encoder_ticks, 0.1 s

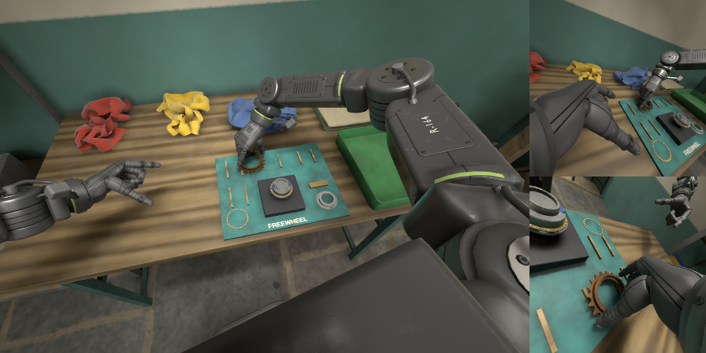R joints 86 35 -113 67 139 -62 -96, 541 -160 38, 0 2 -100, -29 96 2, 54, tips 13 -6 104, 13 84 105, 5 37 62, -8 34 55, -18 33 50. L joints 101 58 -128 114 14 9 134, 472 90 150, -24 -81 -54, -96 29 -1, 61, tips 13 11 103, 13 -89 104, 5 -37 63, -8 -33 56, -18 -33 50. Torso joints 702. Base. Head -23 54. Camera 121 -28 562, 53 -23 -81, -39 -92 0
3022,2446,768,2806,3633,1337,961,54,13,-6,104,13,84,105,5,37,62,-8,34,55,-18,33,50,3195,2709,592,3342,2202,2148,3572,61,13,11,103,13,-89,104,5,-37,63,-8,-33,56,-18,-33,50,702,0,0,2048,1788,2667

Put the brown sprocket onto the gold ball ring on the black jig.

3023,2446,768,2807,3633,1337,961,48,13,0,104,13,80,105,5,37,62,-8,34,55,-17,32,50,3195,2709,591,3342,2202,2148,3572,61,13,10,103,13,-89,104,5,-37,63,-9,-33,56,-18,-33,50,702,0,0,2048,1788,2667
